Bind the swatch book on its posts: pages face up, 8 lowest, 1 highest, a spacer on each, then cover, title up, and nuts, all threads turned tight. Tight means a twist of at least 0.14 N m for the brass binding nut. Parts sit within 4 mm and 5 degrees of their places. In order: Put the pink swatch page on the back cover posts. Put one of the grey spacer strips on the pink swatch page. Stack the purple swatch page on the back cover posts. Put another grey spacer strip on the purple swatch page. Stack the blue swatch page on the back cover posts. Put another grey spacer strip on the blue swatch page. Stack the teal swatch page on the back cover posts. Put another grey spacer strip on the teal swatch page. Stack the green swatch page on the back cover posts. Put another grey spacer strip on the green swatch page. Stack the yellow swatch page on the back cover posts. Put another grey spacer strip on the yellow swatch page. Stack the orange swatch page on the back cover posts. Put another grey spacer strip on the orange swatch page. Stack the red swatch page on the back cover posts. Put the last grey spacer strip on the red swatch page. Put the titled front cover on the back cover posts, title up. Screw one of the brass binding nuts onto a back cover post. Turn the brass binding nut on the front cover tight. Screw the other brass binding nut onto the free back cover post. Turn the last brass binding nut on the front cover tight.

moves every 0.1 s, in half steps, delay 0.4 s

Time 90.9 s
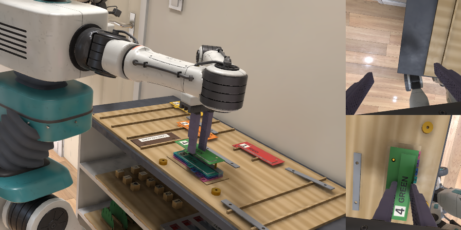C520 R531633538500600499419499441027e532563464 L441614646500600500579500439128e368552660

R500512500
R500512500
R500510500
R500510500
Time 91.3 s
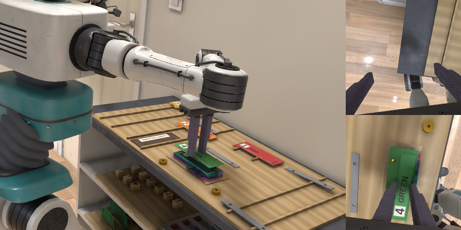C520 R531636538500600499419499441027e532563464 L441614646500600500579500439128e368552660

R500512500
R500512500
R500508500
hold
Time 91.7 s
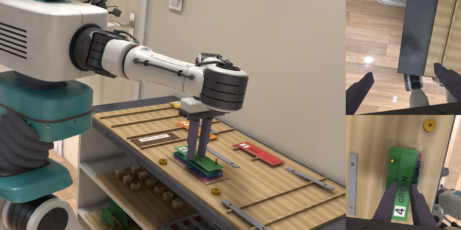C520 R531638538500600499419499441027e532563464 L441614646500600500579500439128e368552660

hold
R500500500500500500510
R500500500500500500508
hold
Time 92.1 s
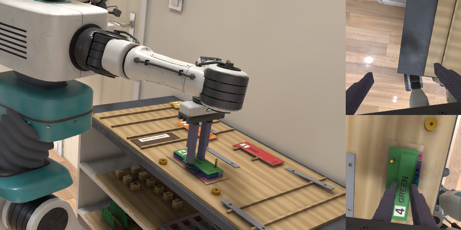C520 R531641538500600499419499441027e532563464 L441614646500600500579500439128e368552660

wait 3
R502498501
R504488501500504500500
R512474501501512498500
R533458499501536498500
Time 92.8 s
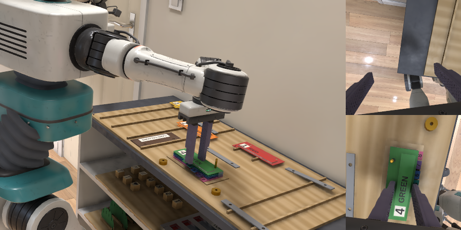C520 R531641538500600500419499441035e532563464 L441614646500600500579500439128e368552660

R557450497498562499500
R573464497498580499500
R581486499499590498500
R585498498499594496500
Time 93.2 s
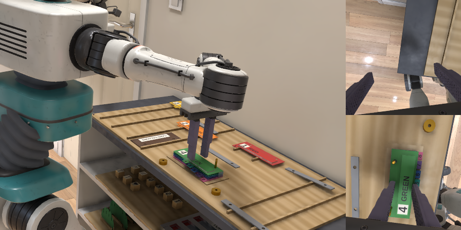C520 R533637538500600500415500447035e532563464 L441614646500600500579500439128e368552660

R586500496499594496500
R586500496499592496500
R585500498499592496500
R585500498500594494500
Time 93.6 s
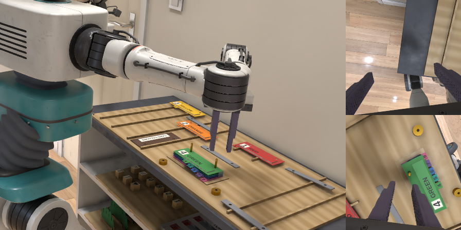C520 R550630538501600499400501507035e533563465 L441614646500600500579500439128e368552660

R585500498500594494500e520504532
R585500498500594494500e521500537
R585500498500594494500e522502541
R585502498500594492500e520506543
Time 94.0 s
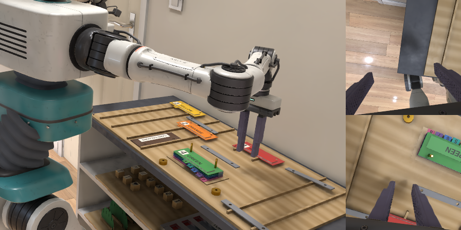C520 R569630537501600497430503571035e536565470 L441614646500600500579500439128e368552660

R585504498500594492500e520506549
R585516498500592492500e519506555
R585528498501590490500
R577536498501582490500
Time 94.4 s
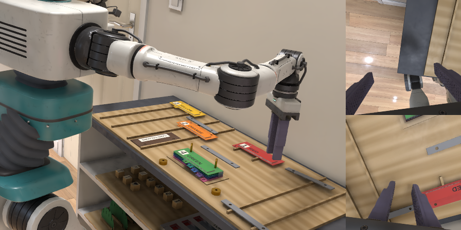C520 R588631537502600495495505600035e541565479 L441614646500600500579500439128e368552660

R563538498502570492500
R540530498502544494500
R520518501501518496500
hold
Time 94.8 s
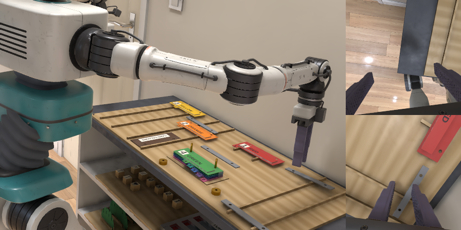C520 R606635536503600493561503579035e545567492 L441614646500600500579500439128e368552660

R502502501499500498500
hold
hold
hold
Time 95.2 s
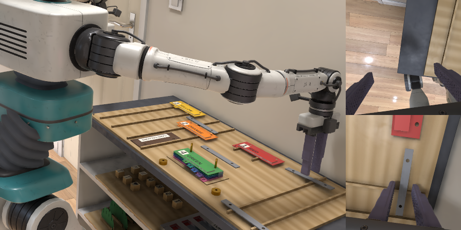C520 R614640536504600493580501559035e547570501 L441614646500600500579500439128e368552660

R500506500
R500514500
R500518500
R500518500
R500512500
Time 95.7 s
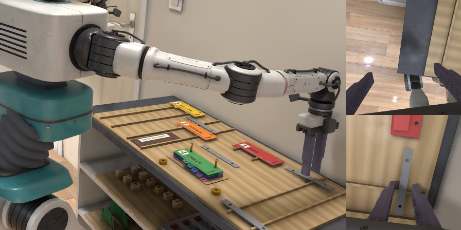C520 R614640536505600493580501559035e547570501 L441614646500600500579500439128e368552660

R500508500
hold
hold
hold
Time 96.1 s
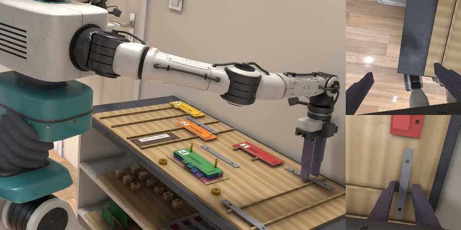C520 R614644536505600492580501560035e547571502 L441614646500600500579500439128e368552660

R500500500502500501477
hold
hold
hold
hold
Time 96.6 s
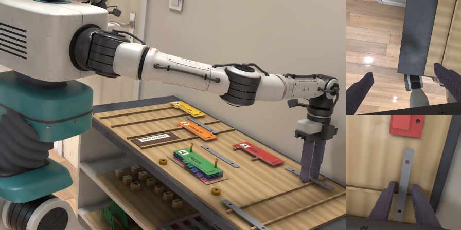C520 R614645536505600493580501560035e547572502 L441614646500600500579500439128e368552660

hold
R498492499498500499492
R498478501
R489456501499488502500
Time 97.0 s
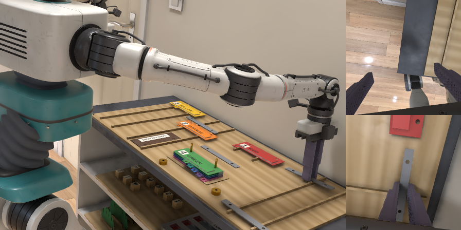C520 R614645536504600493580500560017e547572501 L441614646500600500579500439128e368552660

R474434503501468504500
R453434504499444504500
R432456505498422506500
R422480506498408508500e485488440
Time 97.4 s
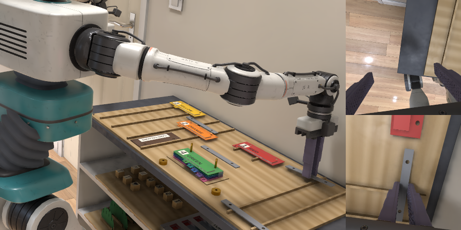C520 R613641536505600493580501560017e547571501 L441614646500600500579500439128e368552660

R417494507499402510500e483488446
R415500506499402510500
R415502506498402508500
R417502509498402508500
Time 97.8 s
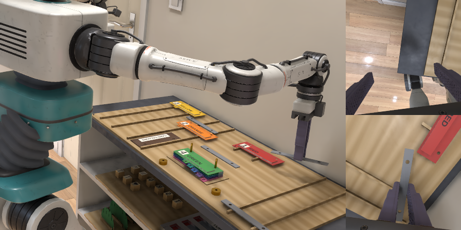C520 R602630537505600494542503590017e545567490 L441614646500600500579500439128e368552660

R417502509500402508500
R417502509500402508500
R417502507500402506500
R417502507500402506500
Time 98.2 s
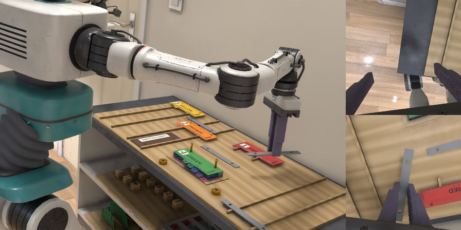C520 R583629538504600496469505595017e541565479 L441614646500600500579500439128e368552660

R417500507500402506500
R417500507501402504500
R417504507501402502500
R422510506501408502500
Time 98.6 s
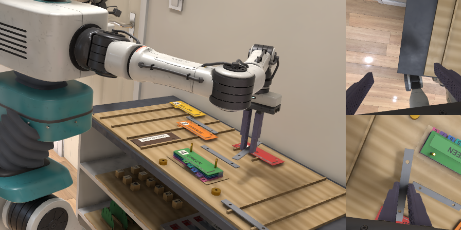C520 R565629540502600498412503548017e537564472 L441614646500600500579500439128e368552660

R430516506501418504500
R449516505501440504500
R472512503501468502500
R489506501502488501500
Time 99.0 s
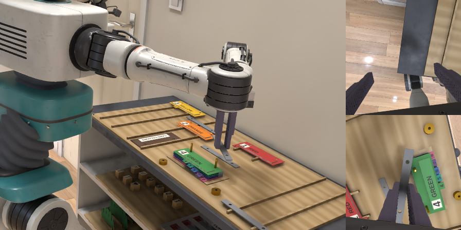C520 R547630541501600500403501475017e535564468 L441614646500600500579500439128e368552660

R498502499500496500500
hold
hold
hold
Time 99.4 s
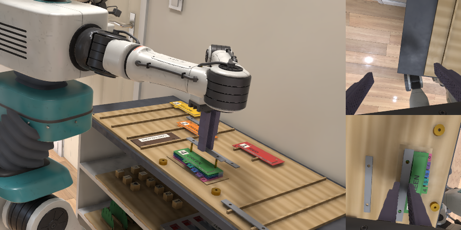C520 R537633542500600500419500441017e534564467 L441614646500600500579500439128e368552660

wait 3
R499502502
R499502504
R497504503
R498508501
R500510500
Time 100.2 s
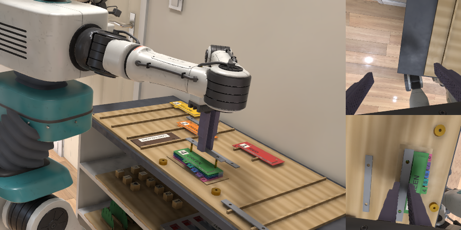C520 R537633542500600500420500441017e534564467 L441614646500600500579500439128e368552660

R500510500
R500510500
R500512500
R500512500
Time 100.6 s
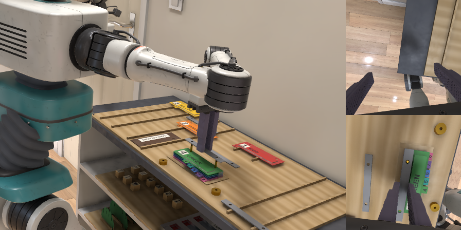C520 R537634543500600500419500441017e535564467 L441614646500600500579500439128e368552660

R500510500
R500510500
R500512500
R500512500
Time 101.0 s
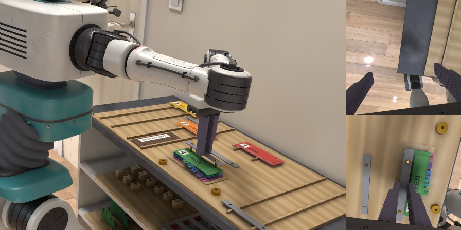C520 R537637543500600500420500441017e535564468 L441614646500600500579500439128e368552660

hold
R500502500
hold
hold
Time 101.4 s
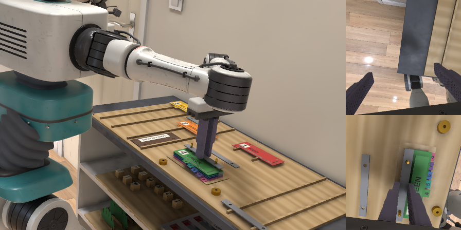C520 R537639543500600500420500441017e535564468 L441614646500600500579500439128e368552660

R501500498500500500519
hold
R500500500
hold
hold
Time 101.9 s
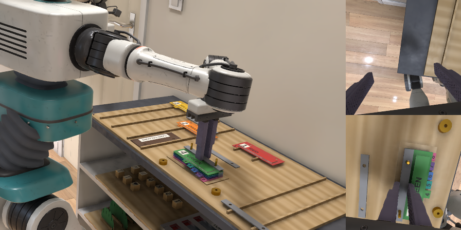C520 R537640543500600500419500441017e535565468 L441614646500600500579500439128e368552660

hold
hold
R500492500
R500480500
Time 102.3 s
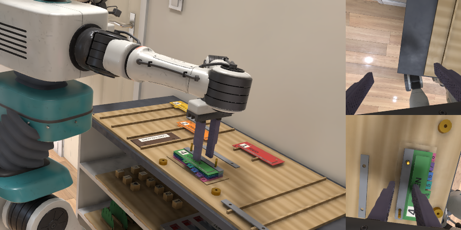C520 R537640543500600500419500441036e535564468 L441614646500600500579500439128e368552660

R500462500
R500444500
R500452500
R500474500
hold
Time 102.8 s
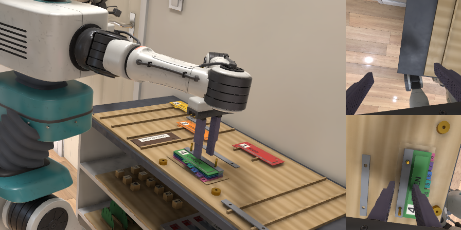C520 R537637542500600500419500441036e535564467 L441614646500600500579500439128e368552660

R500498500
hold
hold
hold
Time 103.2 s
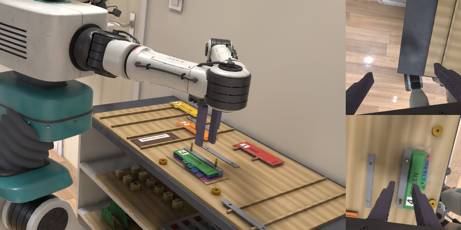C520 R537628542500600500419500441036e534563467 L441614646500600500579500439128e368552660

B500500507
B500500522
R499500502 B500500540
R499500504 L498500501 B500500553
B500500558
L498500499 B500500555
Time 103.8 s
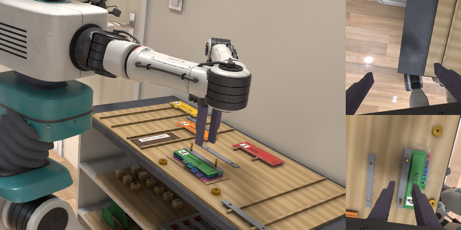C520 R537628543500600500420500440036e535563468 L441614646500600500580500440128e367552660

B500500544
B500500526
L502500501
R503500497 L504500499
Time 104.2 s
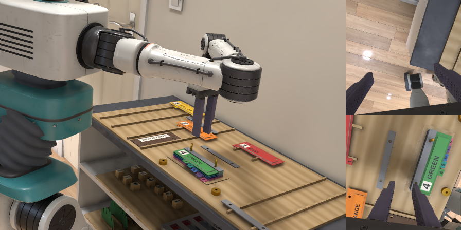C520 R535628562500600500430500429036e544564487 L424614649500600500588500452128e349552652

hold
L500500500
hold
hold
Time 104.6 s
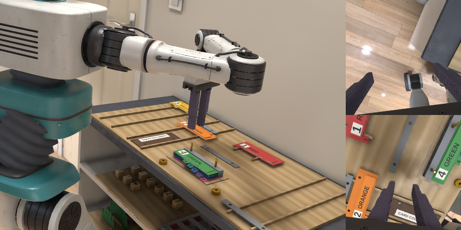C520 R532628572500600500436500423036e548564499 L414614649500600500592500460128e339552645

R499500512
R499500529500502500500
R498502564500506500500
R497504596500508500500
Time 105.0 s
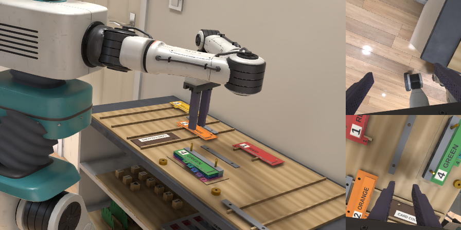C520 R532628572500600500436500423036e548563498 L415614649500600500592500460128e340552646

R496504617500510500500
R493502627501510498500
R493502628501510498500e495514629
R495502629502512499500
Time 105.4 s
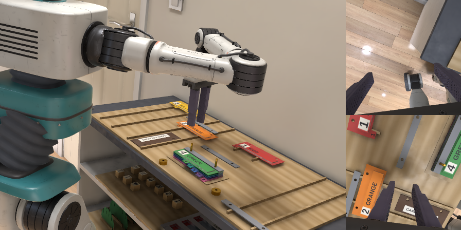C520 R532629582499600500434500425036e550566506 L415613649500600500592500460128e340552646

R496504629502512499500
R495508629502510499500
R495520629502510499500
R495530627502510499500
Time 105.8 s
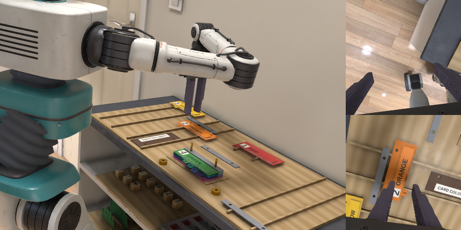C520 R530629609499600499428499430036e552571535 L415614649500600500592500460128e340552646

R496538615502510499500
R497540595502508499500
R500530560
R503516528503502497500
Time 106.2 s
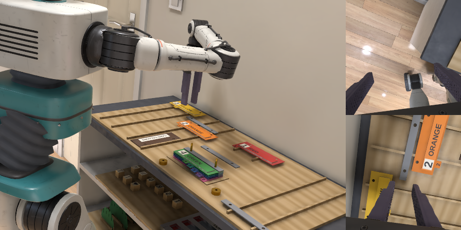C520 R529633637499600499423499437036e543573561 L415614649500600500592500460128e340552646

R504506509
hold
hold
hold
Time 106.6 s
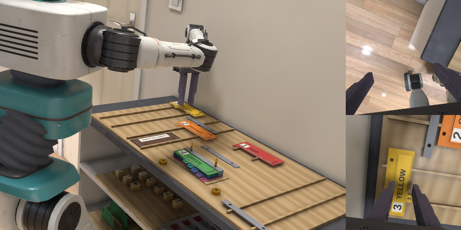C520 R527640655499600499420499440036e529574580 L415614649500600500592500460128e340552646

hold
R502506501
R502512501
R502516501
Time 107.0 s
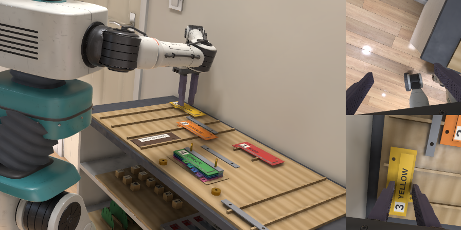C520 R528640655500600500419500441036e528575580 L415614649500600500592500460128e340552646

R502516501
R500512500
R500508500
hold
hold
